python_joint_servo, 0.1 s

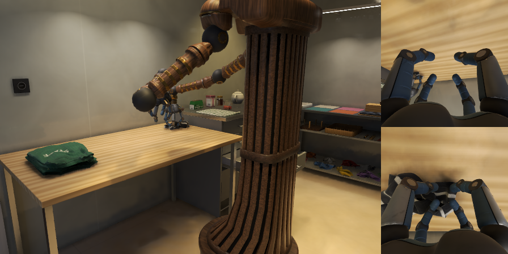R joints 15 62 -74 37 61 -76 -24, 864 -192 839, 0 0 -100, 71 71 0, 47, tips 0 -35 176, 31 0 175, 0 32 175, -32 0 175. L joints 74 53 -102 133 42 -88 -7, 562 209 1003, 35 -14 -93, -41 87 -29, 72, tips 0 46 179, 46 0 179, 0 -46 179, -46 0 179. Torso joints 469. Base. Camera -762 1294 1319, 68 -70 -22, -72 -69 0
right.servo_j([0.258, 1.077, -1.300, 0.637, 1.063, -1.320, -0.413])
right.gripper.move(0.047)
right.move_thumb(0.000, -0.035, 0.176)
right.move_index(0.031, 0.000, 0.175)
right.move_middle(0.000, 0.032, 0.175)
right.move_ring(-0.032, 0.000, 0.175)
left.servo_j([1.298, 0.931, -1.786, 2.328, 0.731, -1.536, -0.115])
left.gripper.move(0.072)
left.move_thumb(0.000, 0.046, 0.179)
left.move_index(0.046, 0.000, 0.179)
left.move_middle(0.000, -0.046, 0.179)
left.move_ring(-0.046, 0.000, 0.179)
torso.move(0.469)
base.move(0.000, 0.000, 0.000)

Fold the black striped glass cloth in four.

right.servo_j([0.238, 1.074, -1.292, 0.595, 1.066, -1.302, -0.433])
right.gripper.move(0.052)
right.move_thumb(0.000, -0.038, 0.178)
right.move_index(0.036, 0.000, 0.178)
right.move_middle(0.000, 0.036, 0.178)
right.move_ring(-0.036, 0.000, 0.178)
left.servo_j([1.298, 0.931, -1.786, 2.327, 0.732, -1.536, -0.116])
left.move_thumb(0.000, 0.045, 0.179)
left.move_index(0.045, 0.000, 0.179)
left.move_middle(0.000, -0.045, 0.179)
left.move_ring(-0.045, 0.000, 0.179)
